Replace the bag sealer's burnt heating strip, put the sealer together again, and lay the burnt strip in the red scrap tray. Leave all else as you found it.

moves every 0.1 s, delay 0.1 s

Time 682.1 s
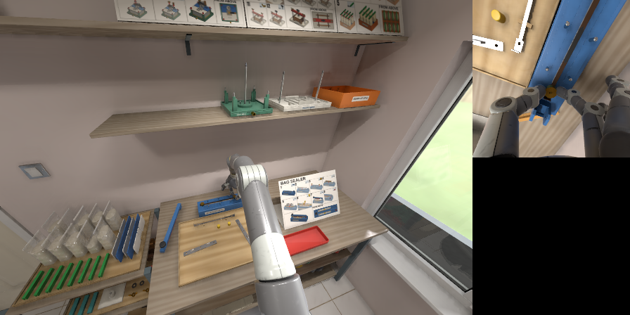C532 R497699444500600500432500573017t500478675i530605671m500519677r470605671e513589356

R500499500500495500500t500499500i500505497m500501500r500505497
R500500500500522500500t500499500m500502500
R500500500500544500500
R500500500500551500500
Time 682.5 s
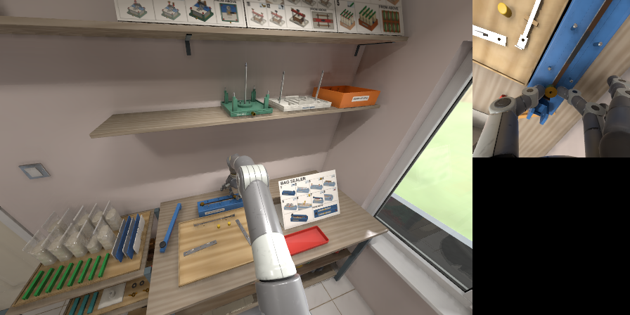C532 R497699444500600500438500579022t500476675i530609669m500521677r470609669e513589356

R500500500500549500500t500500499m500499499
R499500500500531500500
R500500500500511500500
hold
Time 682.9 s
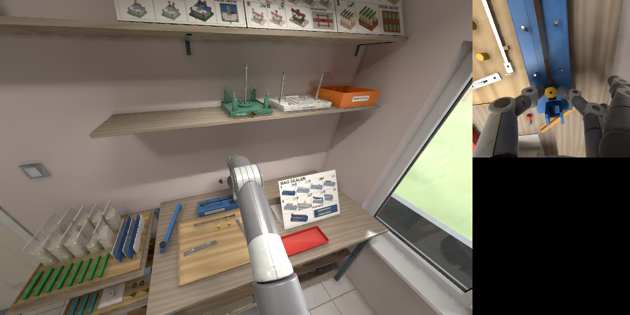C532 R497699445500600500492500600022t500476675i530609668m500521677r470609669e509589355

hold
R500500500500522500500
R500500500500542500500t500501501i500516488m500503501r500516488
R500500500500529500500t500499501
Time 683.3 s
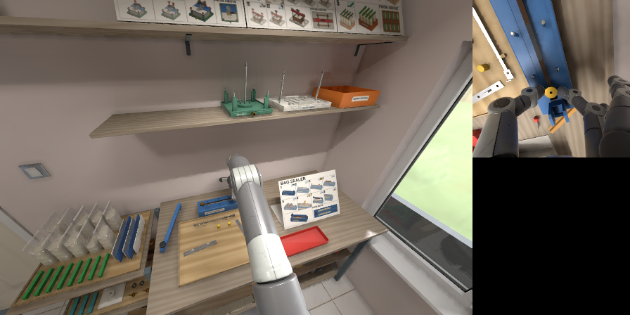C532 R497699445500600500516500599022t500476674i530610668m500521677r470610668e508589355

R500500500500505500500t500504499i500509493m500492498r500509493
R501500500500478500500t500511496i500495504m500480493r500496503
R500500500500457500500t500517493m500472488r500492506
R500499499500449500500t500516494i500492506m500475489r500492506
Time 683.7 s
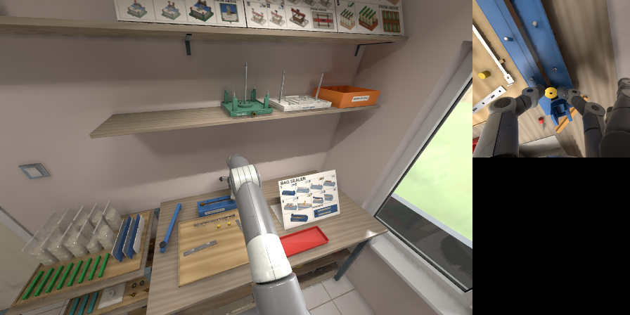C532 R497699445500600500508500600019t500477675i530620661m500519677r470620661e507590355

R500499499500449500500t500516494i500492506m500476490r500492506
R501499500500449500500i500492505r500492505
R501499500500451500500t500513495i500494504m500480492r500494504
R500499500500467500500t500506498i500501500m500492497r500501500
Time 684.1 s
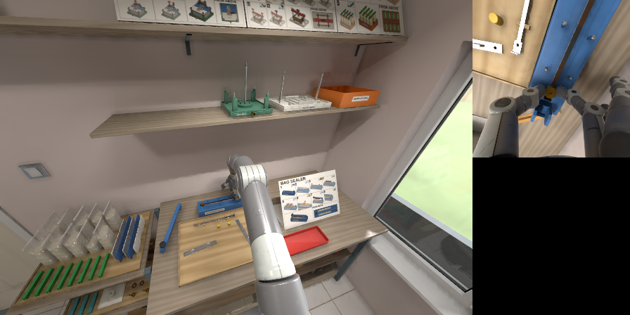C532 R497699444500600500434500575018t500477674i530610668m500518676r470610668e513589356

R500499501500490500500t500499500i500505497m500501500r500505497
R500499501500518500500t500499500
R500499500500541500500
R500500500500550500500i500499500e485501499
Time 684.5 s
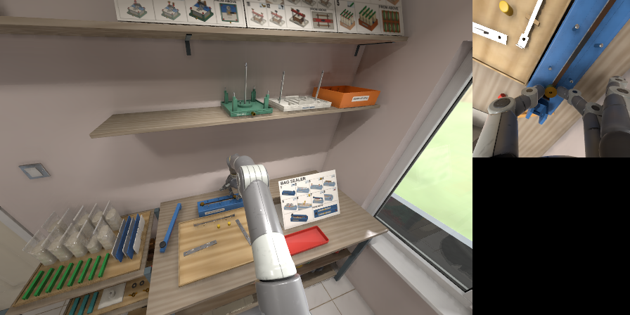C532 R497699445500600500436500577022t500475675i530611668m500521677r470613666e514589356

R500500500499551500500i500499500r500501499
R500500500499552500500i500499500
R500500499500552500500t500499501i500518486m500502501r500511491
R500500499501536500500t500502500m500496499r500510493
